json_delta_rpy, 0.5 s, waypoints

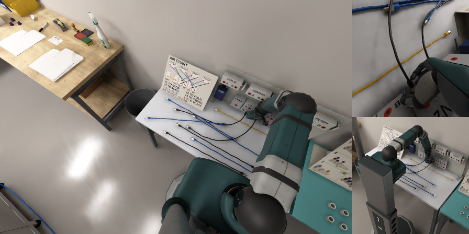R 662 -53 904, 35 -59 -72, -1 77 -64, 13, tips 17 27 107, 17 67 108, 7 44 72. Base. Camera -6 204 1846, 38 22 -90, 50 -86 0

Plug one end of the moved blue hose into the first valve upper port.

{"arm": {"position": {"x": -41.4, "y": 13.3, "z": 38.6}, "rotation": {"roll": 0.6, "pitch": -1.0, "yaw": -1.9}, "thumb": {"thumb_x": 0.0, "thumb_y": 0.2, "thumb_z": 0.0}, "index": {"index_x": -0.1, "index_y": 0.2, "index_z": 0.1}, "middle": {"middle_x": 0.0, "middle_y": -0.2, "middle_z": 1.6}}, "base": {"forward": 0.2, "left": 0.0, "turn_left": 0.0}}
